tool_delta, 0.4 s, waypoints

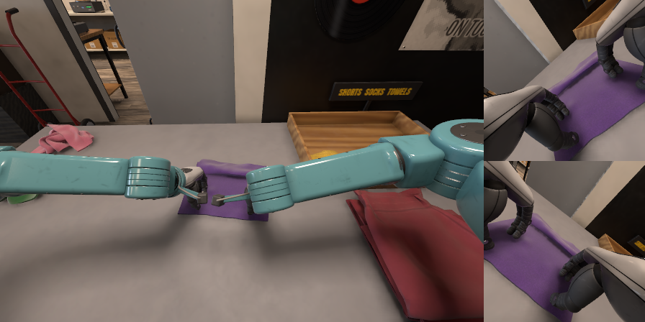R 24 434 300, -9 100 1, 11 0 99, 36, tips 15 22 124, 21 72 125, 4 73 125. L -117 434 316, 8 100 -1, -10 0 -100, 36, tips 15 -22 124, 21 -72 125, 4 -73 125. Base. Head 0 43. Camera 1280, 0 68 73, 100 0 0

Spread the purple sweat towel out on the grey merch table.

R499500507500500500501t500500500 L499500507500500500501t500501500
